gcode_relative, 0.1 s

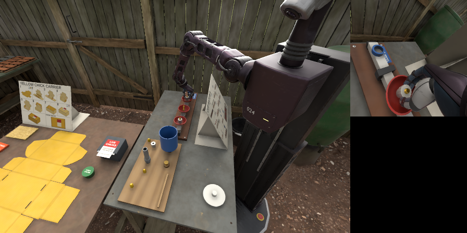R 18 -581 101, 13 -5 -99, -93 35 -14, 21, tips 11 21 104, 20 55 105, 5 55 104, -8 34 51, -17 33 46. Base. Camera 603 221 758, -39 -65 -65, -85 53 -3

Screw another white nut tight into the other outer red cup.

G91 G1 X0.1 Y0.4 Z0.8 A0.0 B0.0 C-12.6 S6.4
